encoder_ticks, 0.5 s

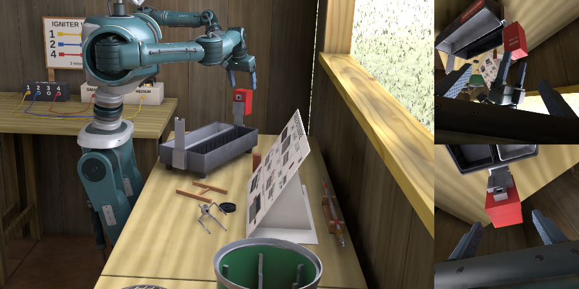R joints 92 -15 -88 63 -96 74 -161, 457 220 247, 16 29 -94, -87 49 0, 82. L joints 54 102 -49 120 -46 59 -67, 377 315 328, 34 -65 -68, 94 28 20, 110. Torso joints 494. Base. Camera 454 -1942 705, -4 95 -31, 100 5 2
3092,1877,1052,2770,961,2893,212,82,2667,3205,1490,3408,1520,2714,1286,110,494,0,0,2048

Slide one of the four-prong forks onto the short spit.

3102,1876,1060,2768,968,2901,209,82,2667,3205,1490,3408,1520,2714,1286,110,494,0,0,2048
